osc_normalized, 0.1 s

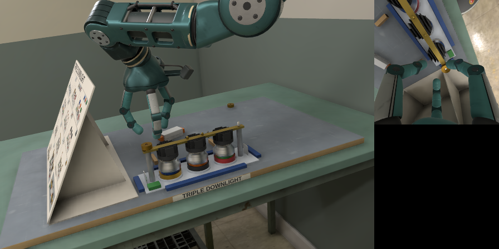R 368 365 961, 0 1 -100, -61 79 1, 47, tips 0 -32 152, 27 16 152, -27 16 152. Base. Camera -315 391 1219, 92 -14 -36, -19 -97 -11

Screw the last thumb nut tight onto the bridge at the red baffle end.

[0.051, -0.067, 0.009, 0.001, -0.005, 0.117, 0.36, 0.000, 0.000, 0.000, 0.000, 0.000, 0.000, 0.000, 0.000, 0.000, 0.000, 0.000, 0.000]
